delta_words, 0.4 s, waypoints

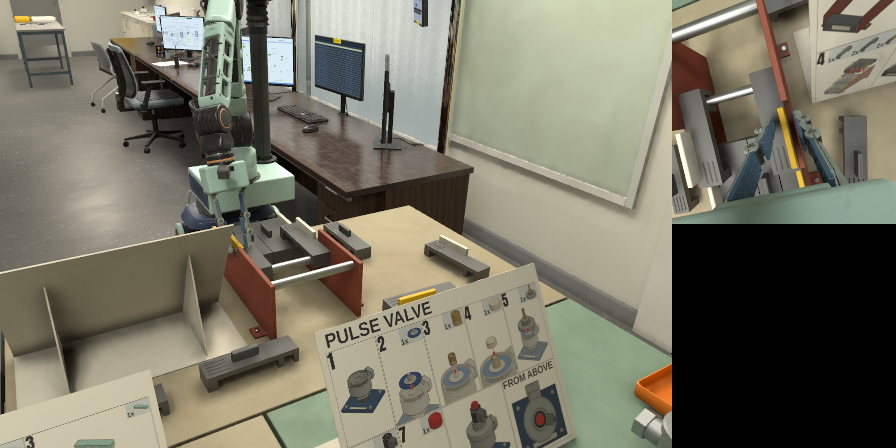R -221 572 1130, 18 95 -26, -87 3 -50, 34. Base. Camera 1557, 1 42 91, 100 -2 0

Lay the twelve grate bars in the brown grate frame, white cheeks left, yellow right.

R left 14 up 54 near 2 tipaway 1 cw 1 B500500500
